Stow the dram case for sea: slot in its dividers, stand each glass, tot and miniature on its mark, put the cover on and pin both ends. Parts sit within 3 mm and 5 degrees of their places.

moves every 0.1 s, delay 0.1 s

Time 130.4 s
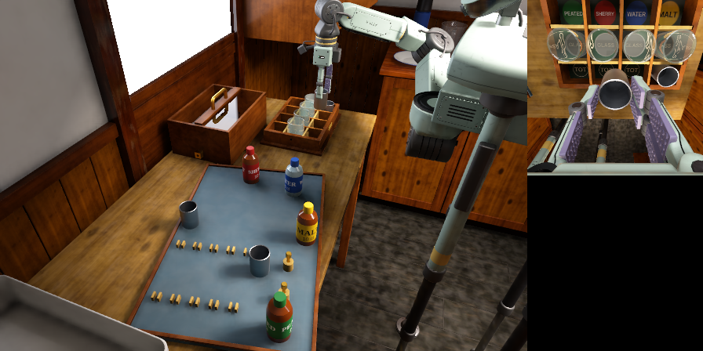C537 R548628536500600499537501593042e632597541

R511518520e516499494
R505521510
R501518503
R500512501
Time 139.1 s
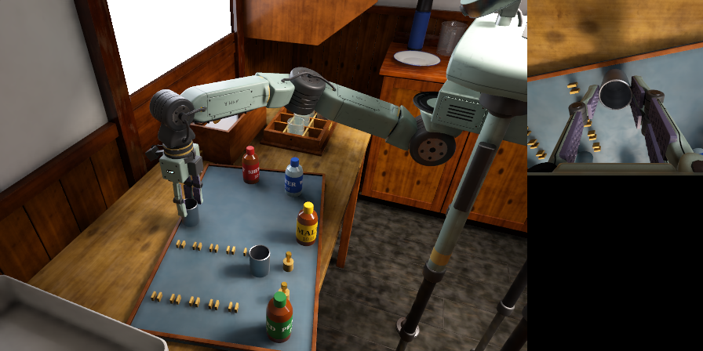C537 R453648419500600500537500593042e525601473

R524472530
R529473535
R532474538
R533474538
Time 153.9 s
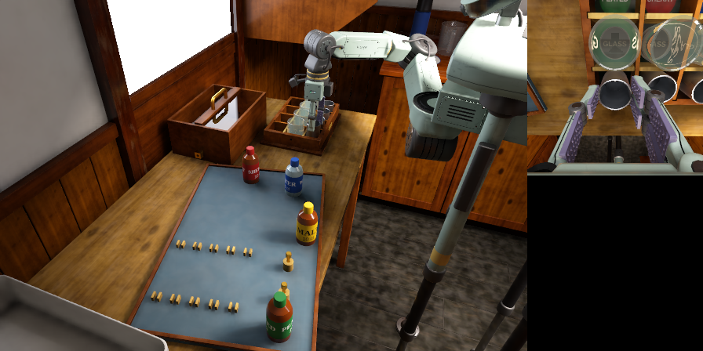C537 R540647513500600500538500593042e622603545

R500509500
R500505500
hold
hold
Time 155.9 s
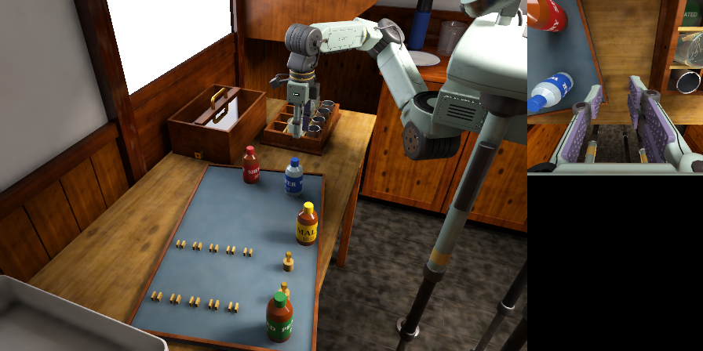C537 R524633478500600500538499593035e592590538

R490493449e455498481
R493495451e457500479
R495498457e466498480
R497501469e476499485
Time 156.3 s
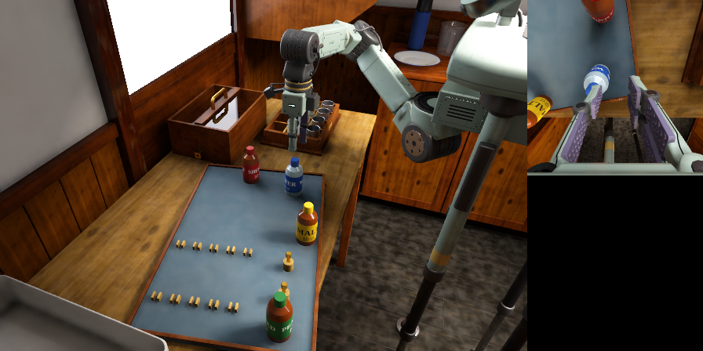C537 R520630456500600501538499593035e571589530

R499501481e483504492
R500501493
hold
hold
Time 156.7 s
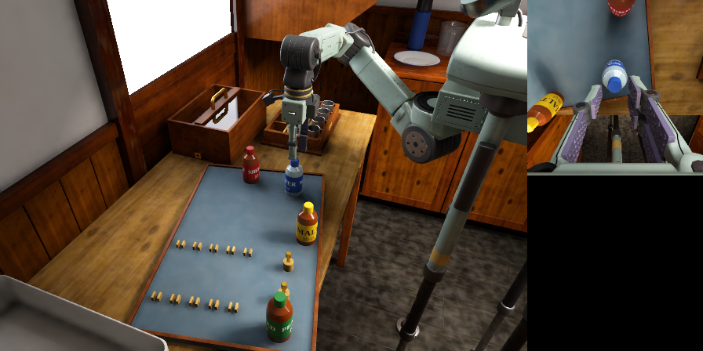C537 R519631449500600500538500593035e564589525

R500504500
R500509500500499500500
R500514500
R500517500
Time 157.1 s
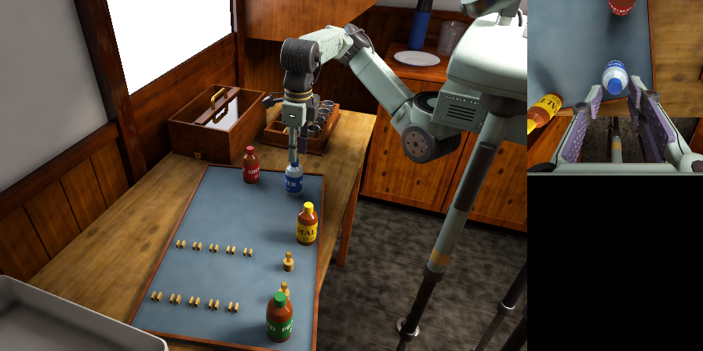C537 R519633449500600500537500593035e564590526

R500515500
R500509499
R501505500
hold
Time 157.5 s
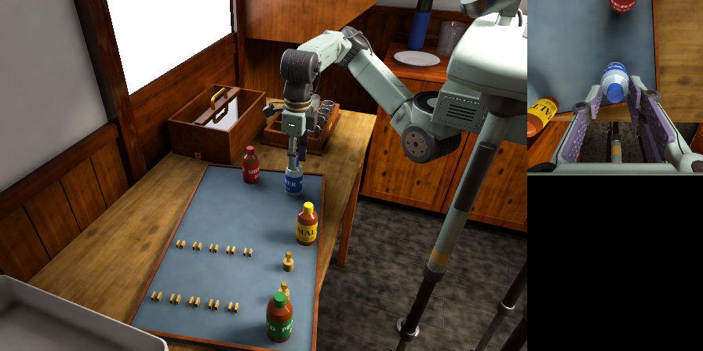C537 R519638449500600500537500593035e563592527

hold
R499500500500500500479
hold
R500500500
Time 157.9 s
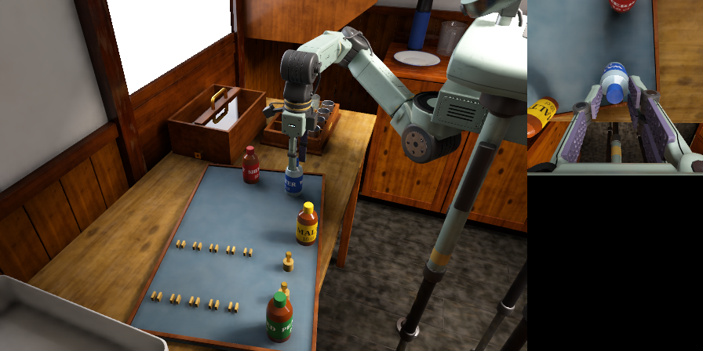C537 R519639449500600500537500593033e563592527

hold
hold
hold
hold
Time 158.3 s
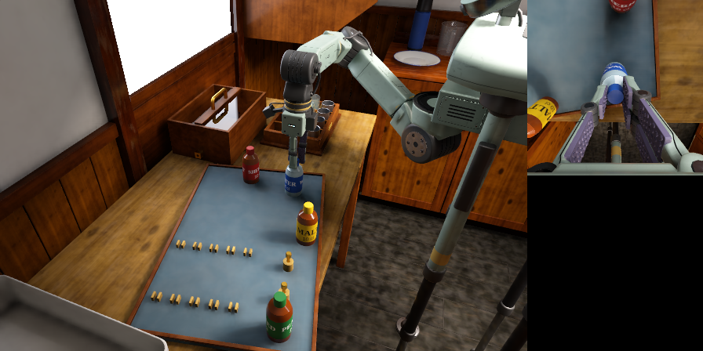C537 R519639449500600500537500593020e563592527

hold
R500494501
R500487504
R500481514
R499477526
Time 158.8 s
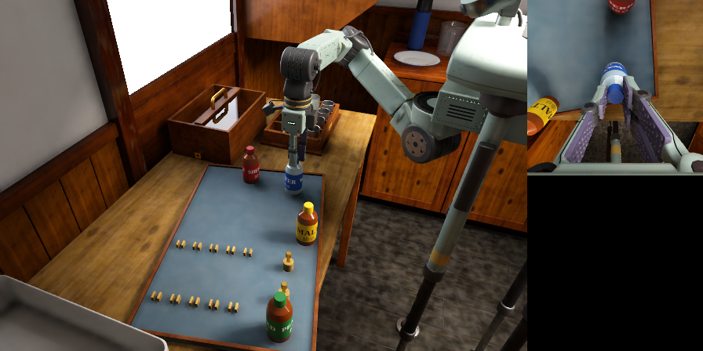C537 R519636450500600500537500593020e564591527

R498478539
R499482546
R499485550e525512519
R499485552
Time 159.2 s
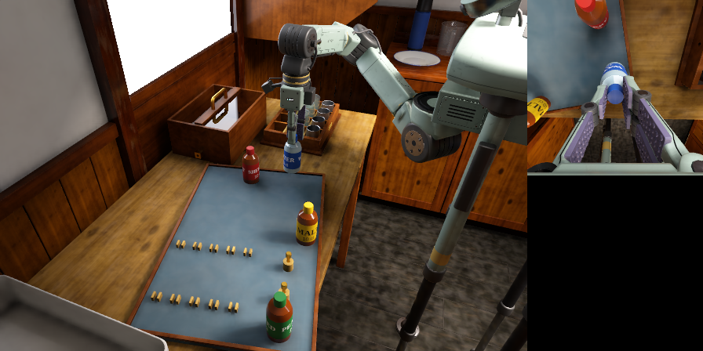C537 R519628465500600500537500593020e573592533

R500484552e530501512
R501484552e534492508
R501484551e529496507
R501485552e528494505
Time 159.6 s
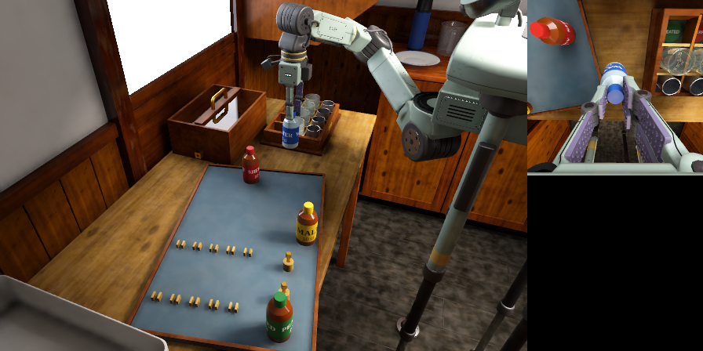C537 R519621487500600500537500593020e585594539

R502488551e528492503
R503491550e523497503
R503496550e518503504
R503499552e521497501
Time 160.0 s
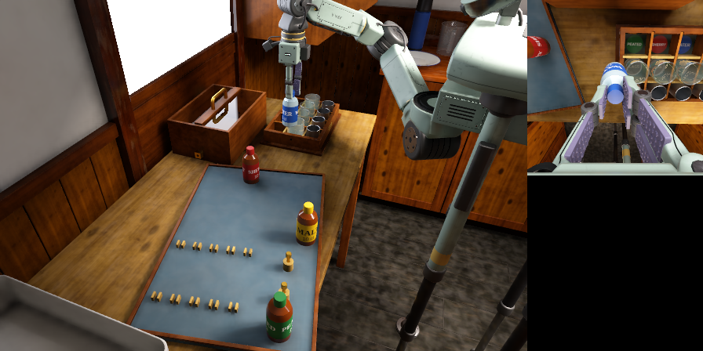C537 R520616509500600500537500593020e596592540

R504499552e519495500
R504499551e513501502
R504500551
R505501551
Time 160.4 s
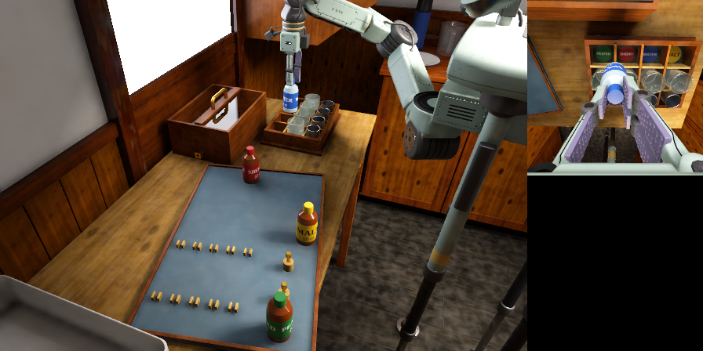C537 R522616531500600500537500593020e603592541

R505505546e505504502
R504510538e508497499
R502517524e509499500
R501521512e508506503
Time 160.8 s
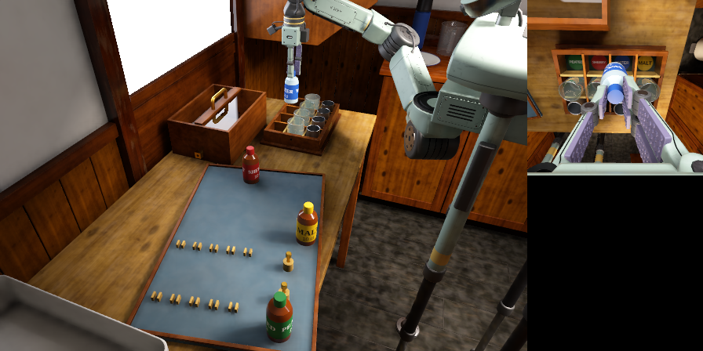C537 R524618551500600500537500593020e606594542

R500519504e505509504
R500513501e503506502
hold
hold
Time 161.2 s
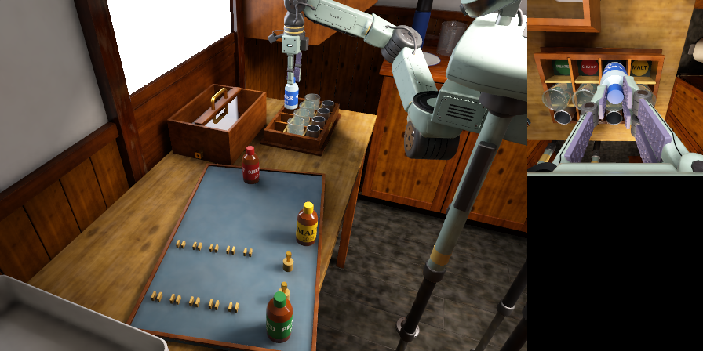C537 R524626554500600500537500593020e608596543

hold
hold
R500501499
R500502499
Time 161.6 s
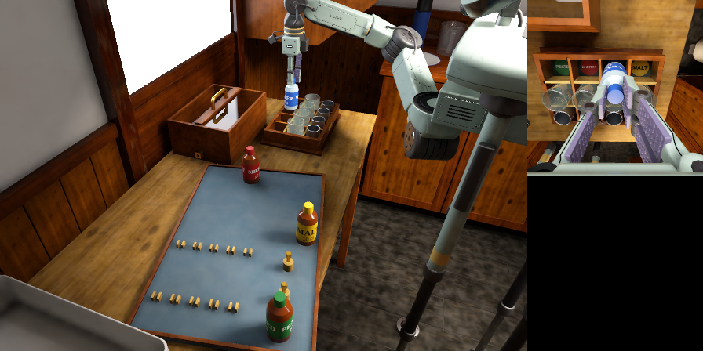C537 R524626554500600500537500593020e608596543

R499504500
R499506500
R500510500500500499500
R501512500
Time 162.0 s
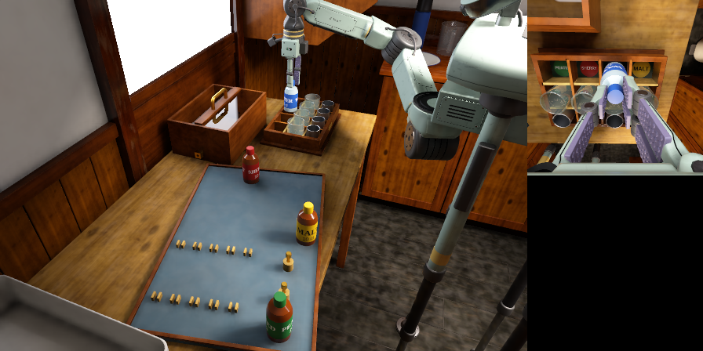C537 R524628554500600500537500593020e609597544

R500514500
R500515500
R500514500
R500512500
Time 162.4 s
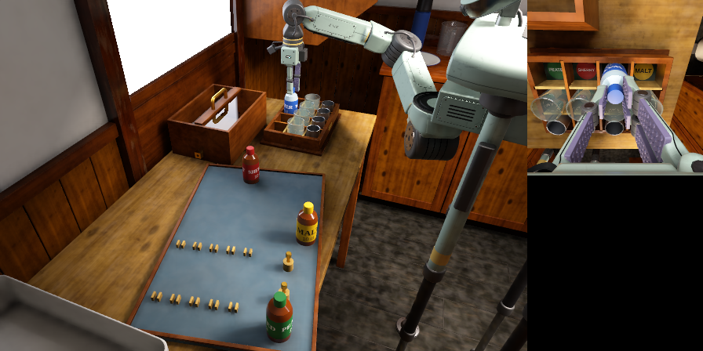C537 R524636554501600500537499593020e610601545

R500508500
R500505500
hold
hold
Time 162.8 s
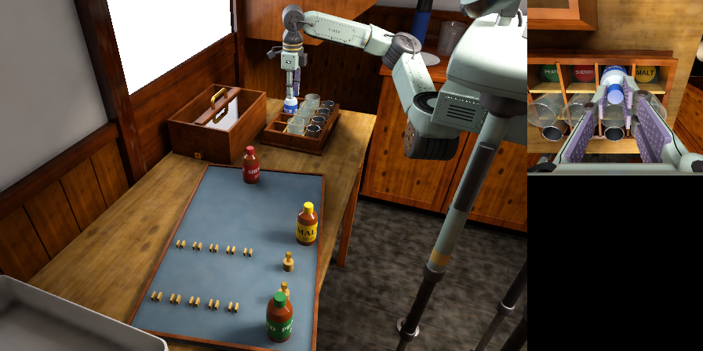C537 R524638554501600500537499593020e610602545

R500500500500500500512
hold
hold
hold
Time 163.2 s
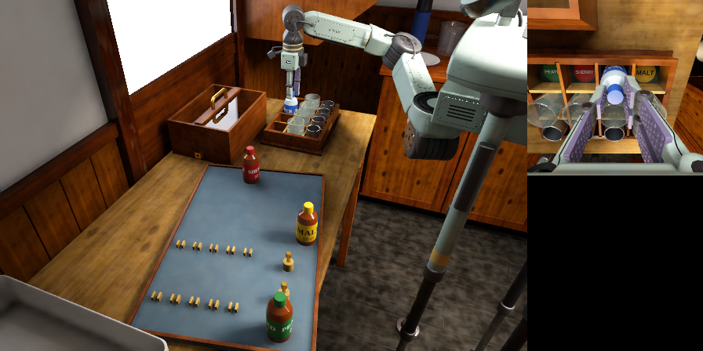C537 R524638554501600500537499593027e610602545

R500498500
R500489500
R500479498500500500504
R499473490
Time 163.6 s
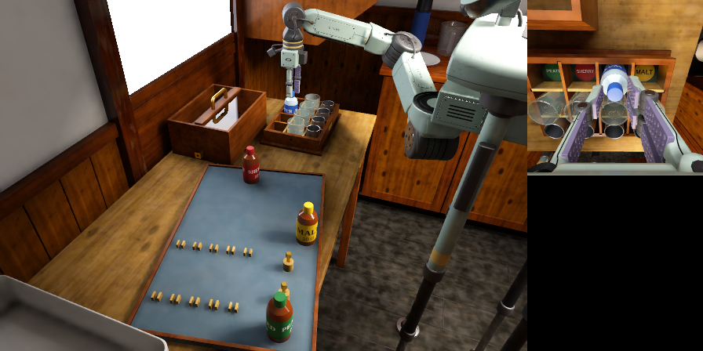C537 R524634554501600500537499593032e609599545

R498474480
R496482466
R495492454
R494499449
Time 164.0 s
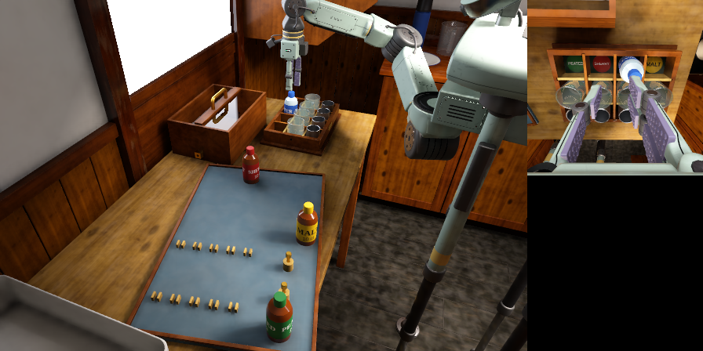C537 R523626543501600501537499593036e608595543

R495501446
R495502446
R496502445
R496502445
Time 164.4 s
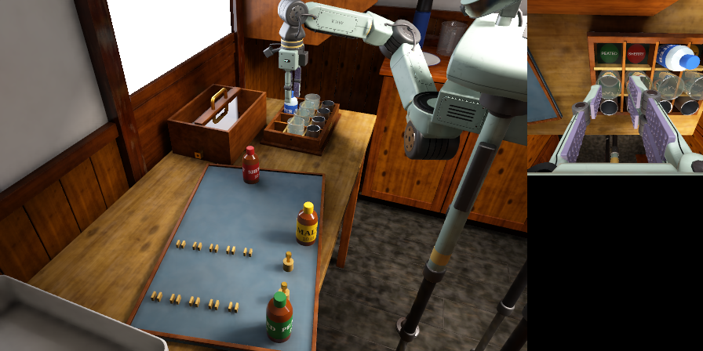C537 R521626521501600501537499593036e605591541

R497502444
R497502445499500501500e481493494
R498501444e472503497
R498501445e469503496
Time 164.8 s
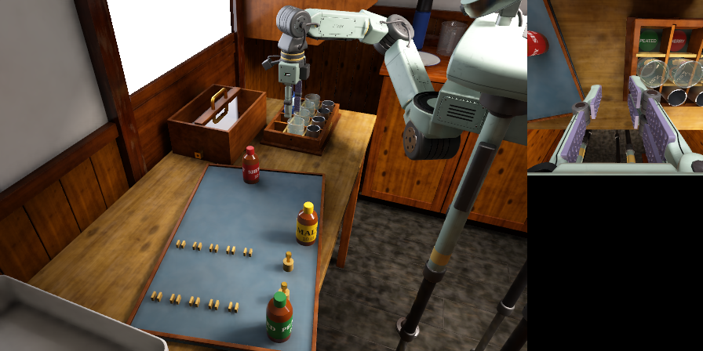C537 R519627496500600501537499593036e598587538

R499502445e466503493
R500502445e464502490
R500502444e459505488
R500502445e458504484
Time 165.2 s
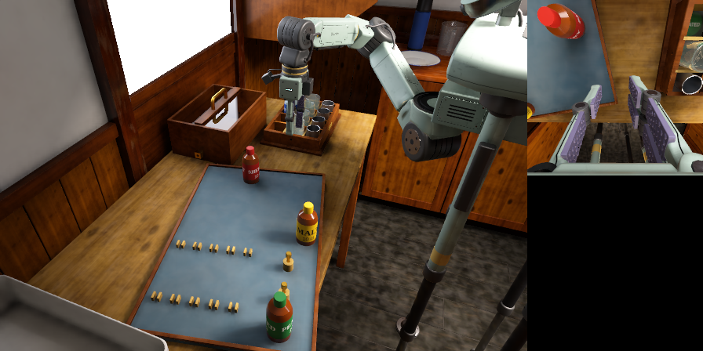C537 R519628473500600501537499593036e584588535

R501502445e461499480
R502502444e459502477
R503501445e459502474
R503502445e456506470
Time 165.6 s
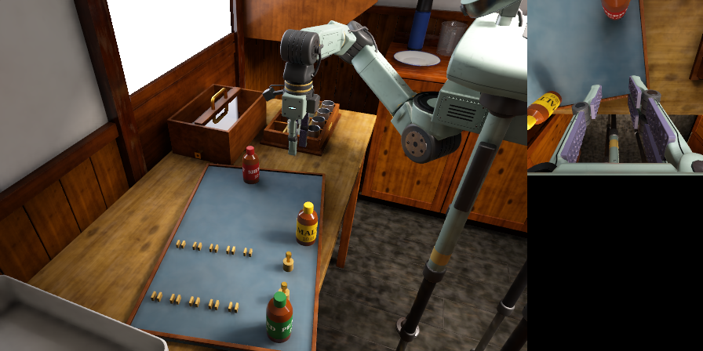C537 R520629446500600501537499593036e561588523

R503502444e461501466
R504502444e462502462
R505501447e466504461
R506502448e472499460
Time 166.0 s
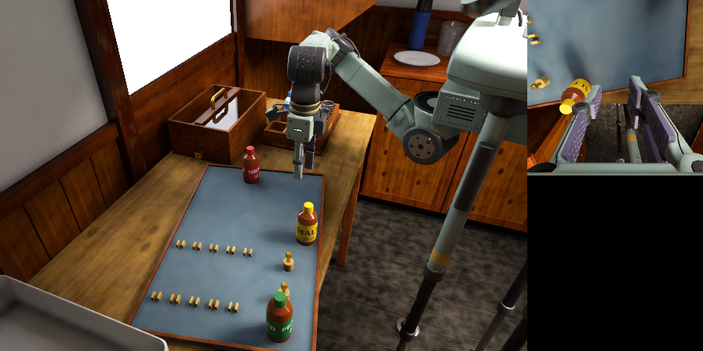C537 R521629425500600501537499593036e548589511

R505503451e475501460
R504502460e477508466
R503503474e485508478
R501501487
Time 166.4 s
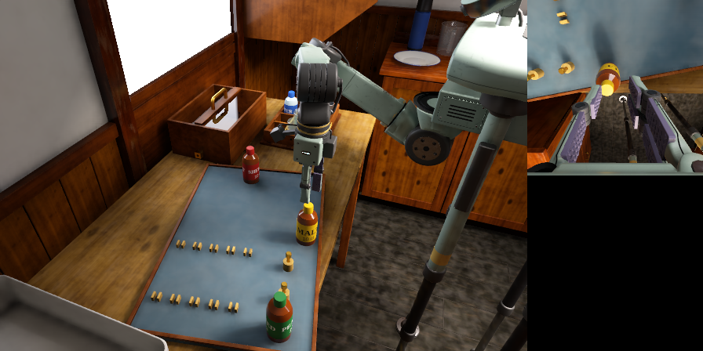C537 R523630406500600501537499593036e536590494

hold
R500500500
hold
R500501500
R500504500
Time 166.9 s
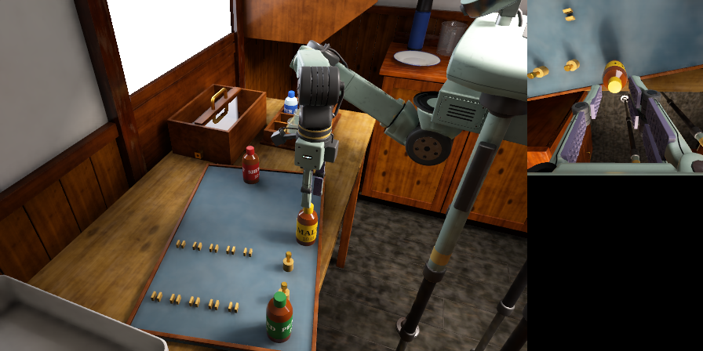C537 R523631404500600500537500593036e535591491

R500509500
R500514500
R500516500
R500514500
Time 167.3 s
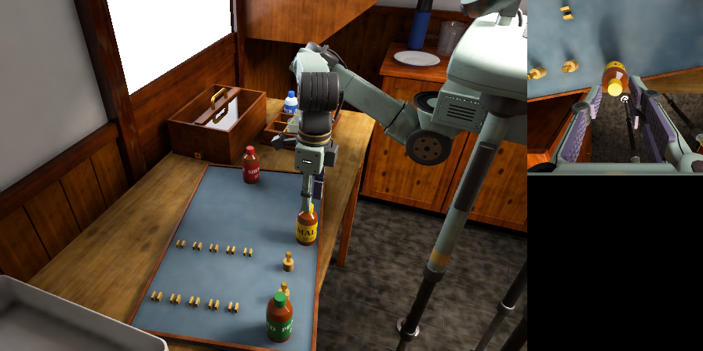C537 R524634404500600500537500593036e534592492

R501510500
R500505500
hold
R500500500
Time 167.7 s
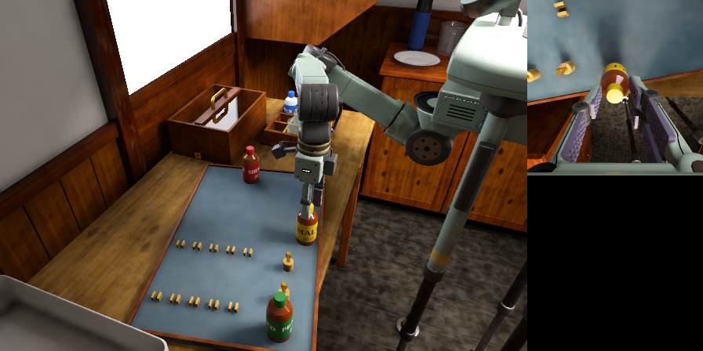C537 R524639404500600500537500593036e534594492

R500500500499499500478
hold
R500500500500500500500
hold
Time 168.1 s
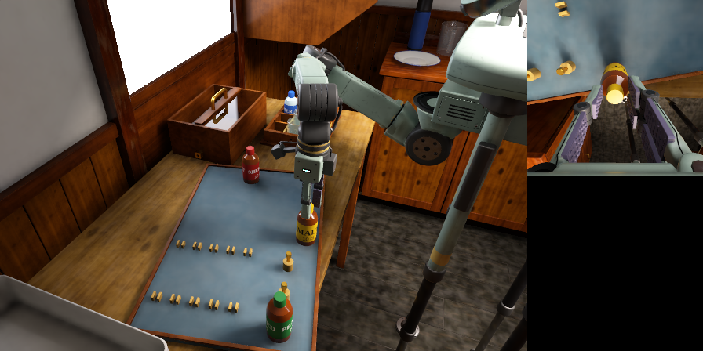C537 R524639404500600499536500593031e534594493

hold
hold
hold
hold
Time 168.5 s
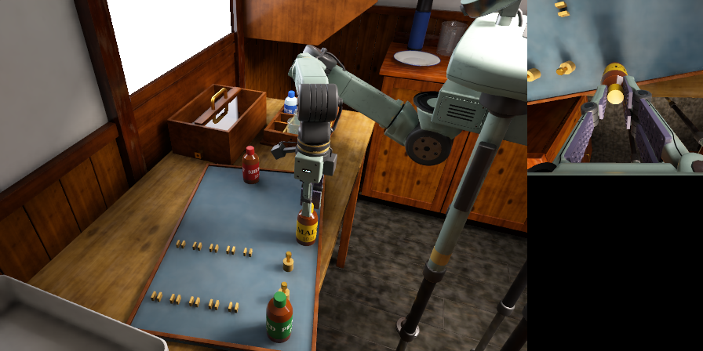C537 R524639404500600500537500593020e534594493

R500494502
R500488505
R498482515
R497479527
R495482540e514504531
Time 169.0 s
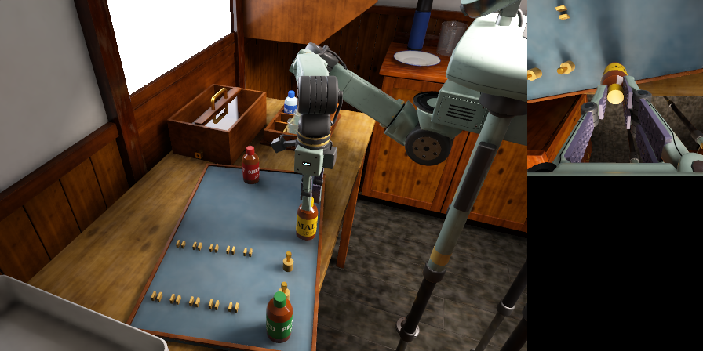C537 R523635407500600500537500593020e535592495

R495487547e517509536
R495490551e521510538
R495490552e523510537
R496489552e530501536
